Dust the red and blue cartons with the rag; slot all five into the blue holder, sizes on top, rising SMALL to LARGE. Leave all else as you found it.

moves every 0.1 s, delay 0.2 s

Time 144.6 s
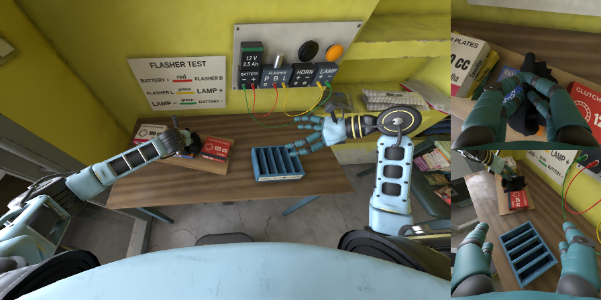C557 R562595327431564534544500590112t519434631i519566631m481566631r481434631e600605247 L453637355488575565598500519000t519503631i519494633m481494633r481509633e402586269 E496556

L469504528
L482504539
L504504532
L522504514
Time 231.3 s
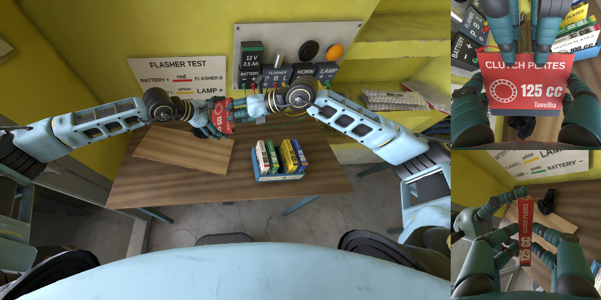C557 R509589345426560530567562541015t518484629i519515630m481514630r481483630e610568282 L498596348568561540506551414112t519569629i519428628m481428628r481570629e399558281 E496556

Lt500512492i500488491m500486490r500511492
Lt500508494i500493494m500491494r500508494
Lt500501499i500499500m500499500r500502498
L496496496i500503502m500504503
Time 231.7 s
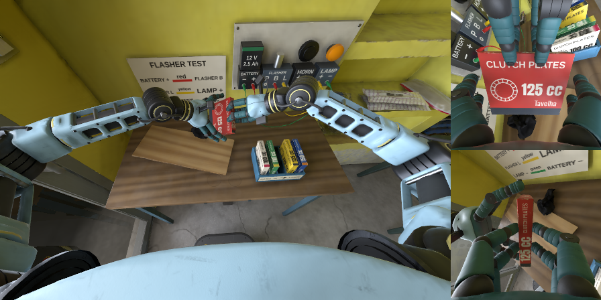C557 R509589345426561530567562541015t518484629i519515630m481515630r481484630e611568282 L498596348568561540506551414112t519581622i519419621m481418621r481580623e398558281 E496556

L488489491
R506495496500501500500 L476482486t500499501r500499501
R516488492499501498500 L463479483
R526485488497502494500 L454482485
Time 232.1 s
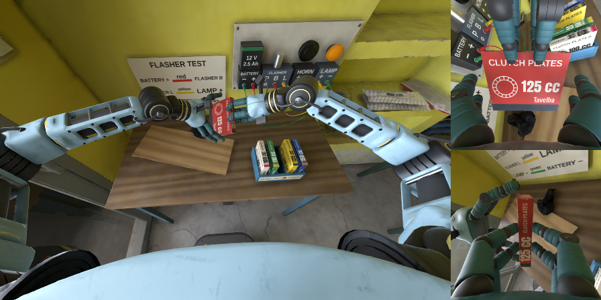C557 R510589344426561530567562541015t518484629i519515630m481515630r481484630e611567282 L494593345568561541506551414112t519579623i519421623m481421623r481579623e395557277 E496556

R533487486494503489500 L448488489
R536492486491504484500 L450495493
R537495487490505481500 L456499495
R536496488489505480500 L469500497
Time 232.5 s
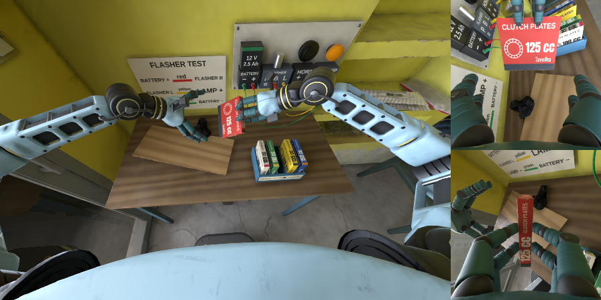C557 R522585340437572528577554534015t518484629i519515630m481515630r481484630e616562279 L476588342568561541506551414112t519579624i519422623m481421623r481579623e386555266 E496556

R536497487489505480500 L483500498
R536497487489505480500
R537497487489506480500
R537497487489506480500
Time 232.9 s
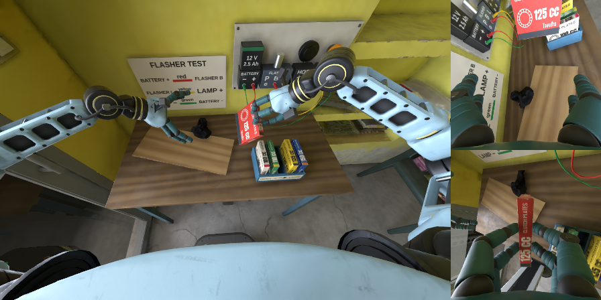C557 R533585336454586522588541524015t518484629i519515630m481515630r481484630e617557279 L470589341568561540506551414112t519579624i519422623m481421623r481579623e383555260 E496556

R536498487488506480500
R536498487488505480500
R536498487489505480500
R534501488490505481500
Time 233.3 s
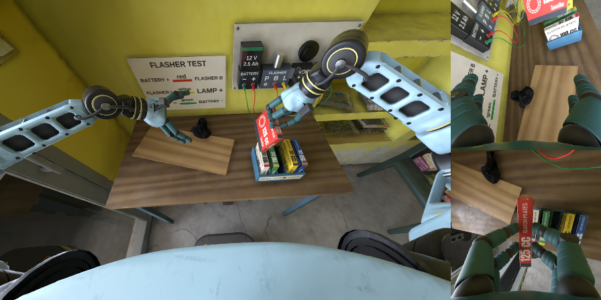C557 R546584332476596512597522514015t518484629i519515630m481515630r481484630e616554280 L470589341568561540506551414112t519579624i519422623m481421623r481579623e383555260 E496556

R530508489491505483500
R522516492493504487500
R513523495495502492500
R506522497
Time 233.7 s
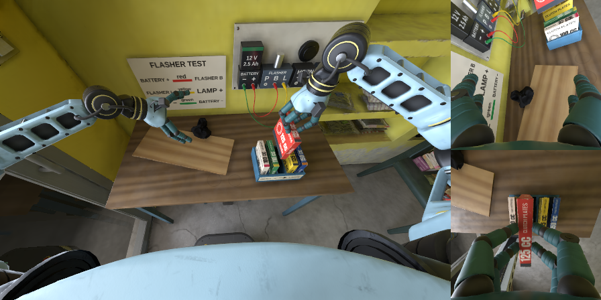C557 R558588328497600501600503507015t518484629i519515630m481515630r481484630e616553280 L470589341568561540506551414112t519579624i519422623m481421623r481579623e383555260 E496556

R502514498
hold
hold
hold
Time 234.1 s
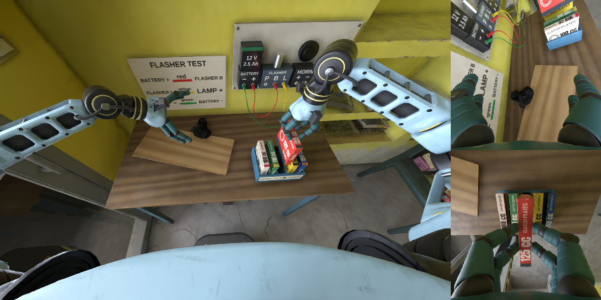C557 R559593328499600500600501506015t518484629i519515630m481515630r481484630e616554280 L470589341568561540506551414112t519579624i519422623m481421623r481579623e383555260 E496556

R500506500502500499500
R500513500503499498500
R500521497505499499500
R501524494507499500500
R501525493507500500500
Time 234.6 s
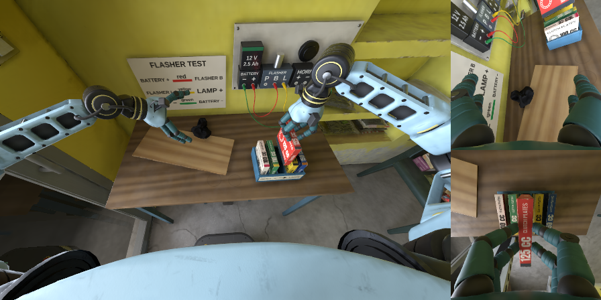C557 R559596328501600502600499507015t518484629i519515630m481515630r481484630e617556279 L470589341568561540506550414112t519579624i519422623m481421623r481579623e383555260 E496556

R501523493506500500500
R500521495504500500500
R500518496
R500513498
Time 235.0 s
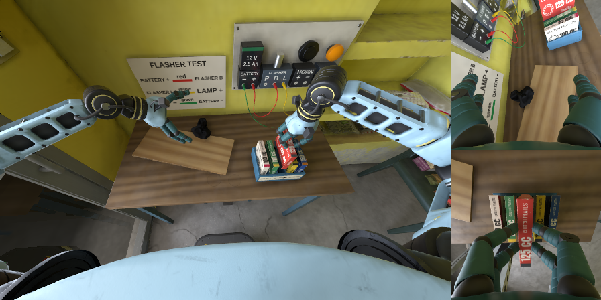C557 R559606327501600510600498507015t518484629i519515630m481515630r481484630e619558275 L470589341568561540506551414112t519579624i519422623m481421623r481579623e383555260 E496556

R500509498
R500506497499500500500
R500505497498500500500
R500505498497500500500
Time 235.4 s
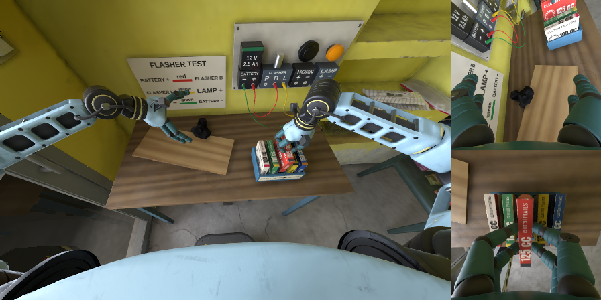C557 R559610326501599510600498507015t518484629i519515630m481515630r481484630e620559274 L470589341568561540506550414112t519579624i519422623m481421623r481579623e383555260 E496556

R500506501496500500500e496500506
R500510504495500500500
R499514507495500500500
R499519507495500500500
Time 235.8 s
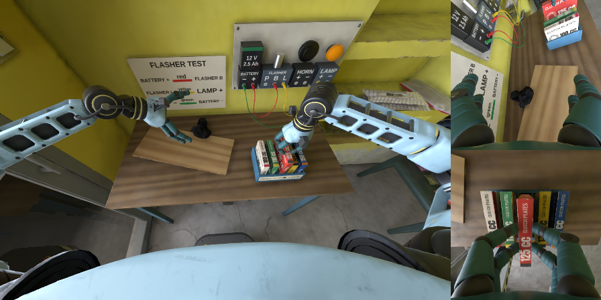C557 R559612326501600506600499507015t518484629i519515630m481515630r481484630e619559276 L470589341568561540506551414112t519579624i519422623m481421623r481579623e383555260 E496556

R500520505496500500500t500522489i500464476m500466479r500537475
R500520503497500500500
R500517501498500500500
R500513500
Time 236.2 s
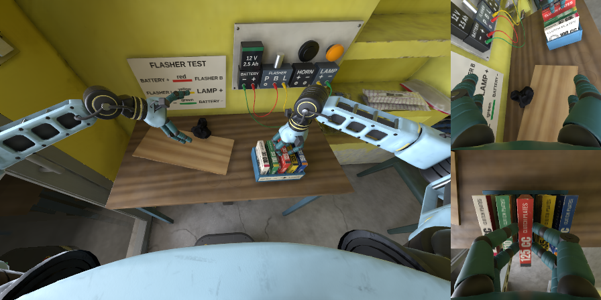C557 R559620329501600500600499507015t518484629i519515630m481515630r481484630e616562278 L470589341568561540506550414112t519579624i519422623m481421623r481579623e383555260 E496556

R500509499
hold
hold
hold
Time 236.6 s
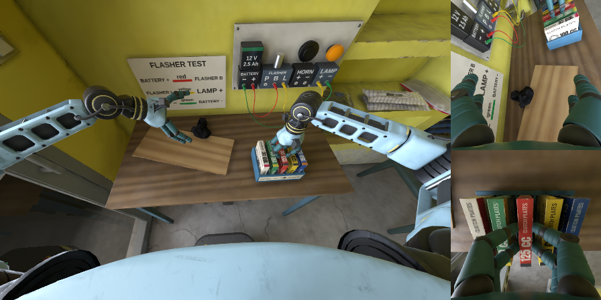C557 R559623329501600499600499507014t518484629i519515630m481515630r481484630e616563279 L470589341568561540506551414112t519579624i519422623m481421623r481579623e383555261 E496556

R500502499
hold
hold
R500502499t500511495i500480490m500481491r500521490
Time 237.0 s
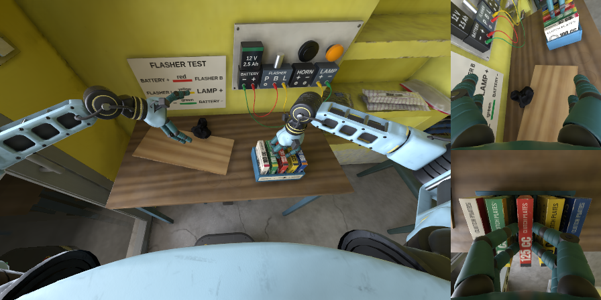C557 R559623329501600499600499507014t518484629i519515630m481515630r481484630e616563279 L470589341568561540506551414112t519579624i519422623m481421623r481579623e383555261 E496556

Rt500501500i500499500m500501500r500501500
Rt500499500i500501500r500499500
Rt500499500i500501500m500501500r500499500
R500496499
R500484499
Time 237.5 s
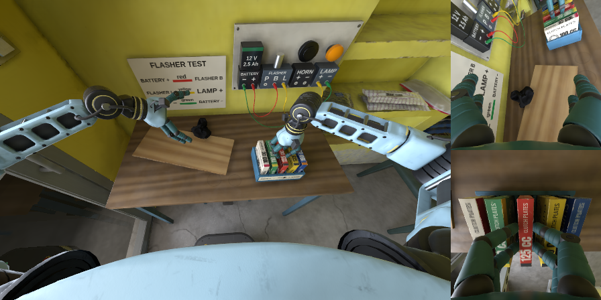C557 R559623329501600499600499507017t518483629i519517630m481517630r481483630e615563279 L470589341568561540506551414112t519579624i519422623m481421623r481579623e383555261 E496556

R500469499t500496500i500502500m500502500r500496500
R500454498i500502500m500502500
R500451497502497501500t500492501i500509500m500509500r500491500
R501456497506492504500t500493502i500509501m500509501r500492501
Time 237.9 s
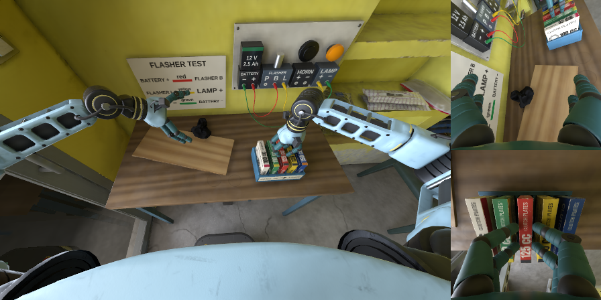C557 R559617329501600499600499507021t518481629i519518630m481518630r481481630e616560278 L470589341568561540506550414112t519579624i519422623m481421623r481579623e383555260 E496556

R502467497509488506500t500489502i500512501m500512501r500489501
R503478497512485508500t500492501
R502485497512484509500t500490500i500510500m500510500r500490500
R502488497513483509500
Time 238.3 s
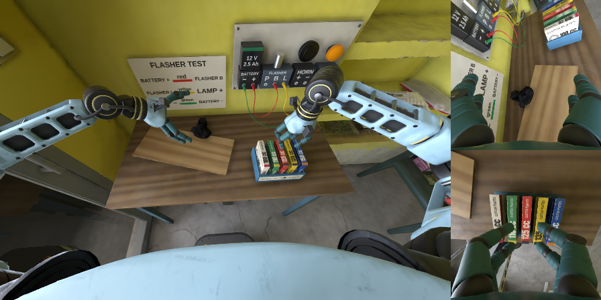C557 R559603329496600507598503517041t518471631i519528631m481528631r481471631e620556274 L470589341568561540506551414112t519579624i519422623m481421623r481579623e383555260 E496556

R503490497513483509500t500491500i500510500m500510500r500491500
R503490497513483509500
R503490497513484509500t500492500i500510500m500510500r500491500
R503490497513484509500
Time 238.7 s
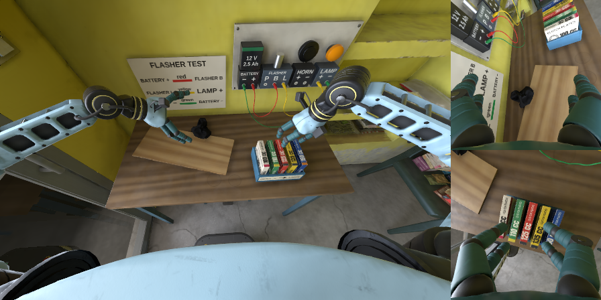C557 R560598328481596521591510540063t518460631i519539631m481539631r481461631e626553264 L470589341568561540506551414112t519579624i519422623m481421623r481579623e383555261 E496556

R502490497513483509500t500492500i500509500m500509500r500491500
R502491497513483509500
R502491498513483510500t500491500i500509500m500509500r500491500
R503491497513484510500
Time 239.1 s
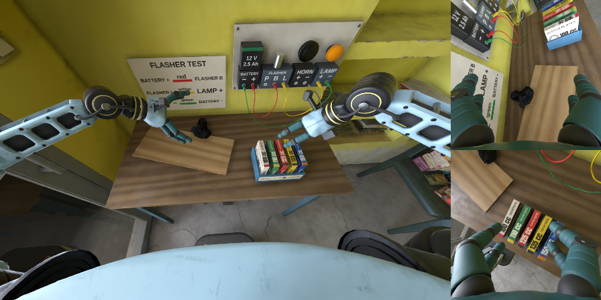C557 R560595328466589530580511559080t518452631i519548631m481548631r481453631e629549253 L470589341568561540506551414112t519579624i519422623m481421623r481579623e383555261 E496556

R503491497513484509500t501492500i500509500m500509500r500491500
R503490498513484509500
R502490498513483509500t500492500i500509500m500509500r500491500
R503490498513483509500i500506500
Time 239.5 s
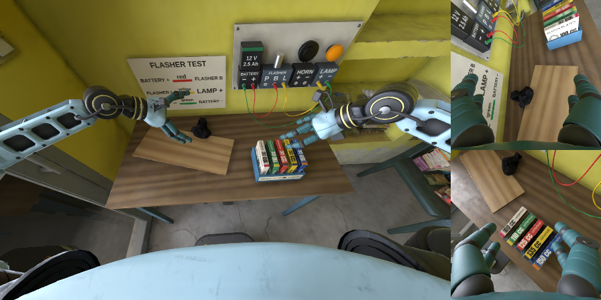C557 R561592328450579535565509575098t519443631i519557631m481557631r481444631e630545244 L470589341568561540506551414112t519579624i519422623m481421623r481579623e383555261 E496556

R503491498512484509500t500493500i500507500m500507500r500492500
R503491499512486508500
R501494499509489506500
R501496499
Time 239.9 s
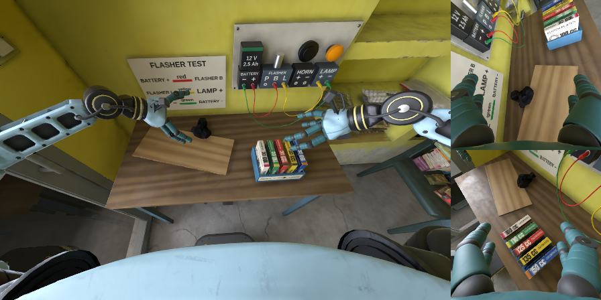C557 R561589327437569535551504586112t518436631i519564631m481564631r481436631e630543240 L470589341568561540506550414112t519579624i519422623m481421623r481579623e383555261 E496556

hold
hold
hold
hold
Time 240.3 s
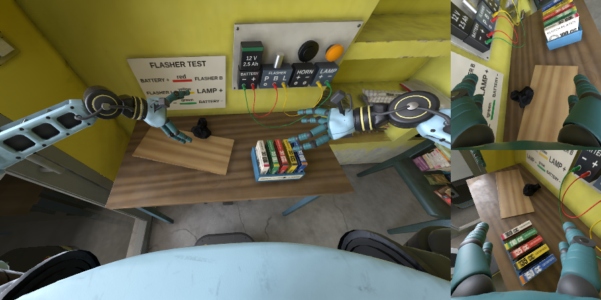C557 R562587327431564534544500590112t519434631i519566631m481566631r481434631e630543239 L470589341568561540506550414112t519579624i519422623m481421623r481579623e383555261 E496556

hold
hold
hold
hold
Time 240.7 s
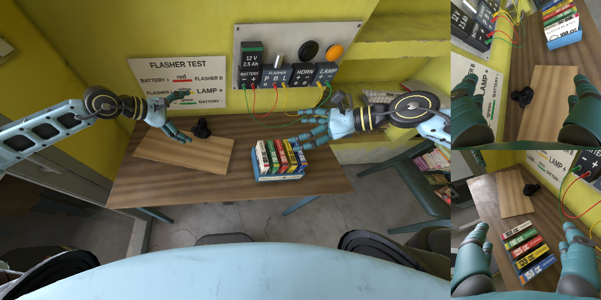C557 R562587327431564534544500590112t519434631i519566631m481566631r481434631e630543239 L470589341568561540506551414112t519579624i519422623m481421623r481579623e383555261 E496556

hold
hold
hold
hold
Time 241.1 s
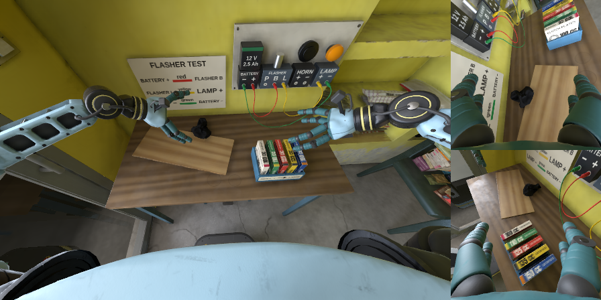C557 R562587327431564534544500590112t519434631i519566631m481566631r481434631e630543239 L470589341568561540506551414112t519579624i519422623m481421623r481579623e383555261 E496556

done
